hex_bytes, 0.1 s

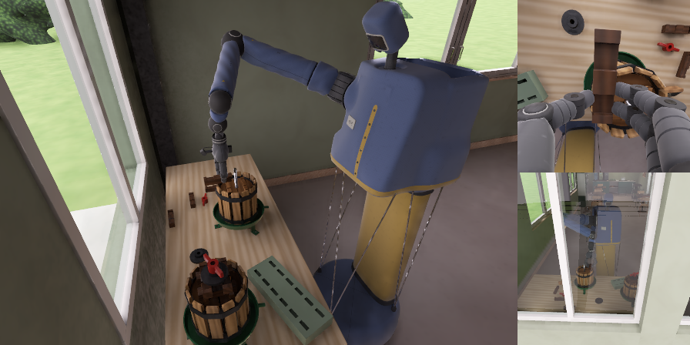R -190 724 1124, -3 100 8, -24 -8 97, 24, tips 0 -24 176, 15 22 178, -15 22 177. Base. Camera 1095, -2 54 84, 100 4 0

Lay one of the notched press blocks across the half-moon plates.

7578D677E7F48067FCF0F800800800800800800800800800800800800
